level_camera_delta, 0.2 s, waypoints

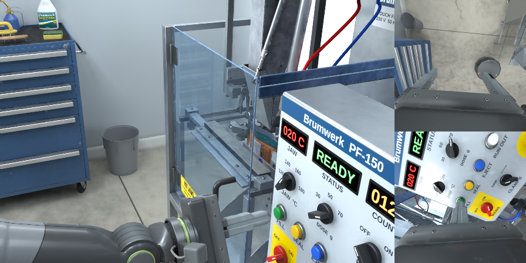R 103 440 586, 92 0 38, 19 86 -46, 0. L -418 179 1713, 0 100 0, 39 0 -92, 110. Camera 600, 0 44 90, 100 -1 0

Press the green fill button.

R511502509500500500501 L500500500500500500500
